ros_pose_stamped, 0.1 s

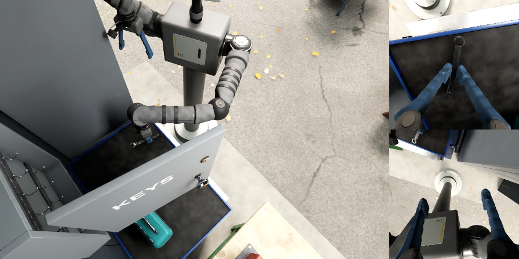R 315 -171 346, 0 0 -100, 0 -100 0, 124. L 569 -45 30, 0 0 -100, 73 69 0, 11. Camera 932 301 1093, -42 -12 -90, -35 94 4
right_pose: {position: {x: 0.3146, y: -0.1713, z: 0.3461}, orientation: {x: -1.000, y: 0.000, z: 0.000, w: 0.000}}
right_gripper: {position: 0.1240}
left_pose: {position: {x: 0.5691, y: -0.0445, z: 0.0301}, orientation: {x: 0.395, y: 0.919, z: 0.000, w: 0.002}}
left_gripper: {position: 0.0112}

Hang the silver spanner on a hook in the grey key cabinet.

right_pose: {position: {x: 0.3148, y: -0.1712, z: 0.3461}, orientation: {x: -1.000, y: 0.000, z: 0.000, w: 0.000}}
left_pose: {position: {x: 0.5691, y: -0.0435, z: 0.0431}, orientation: {x: 0.515, y: 0.857, z: -0.001, w: 0.002}}
left_gripper: {position: 0.0000}
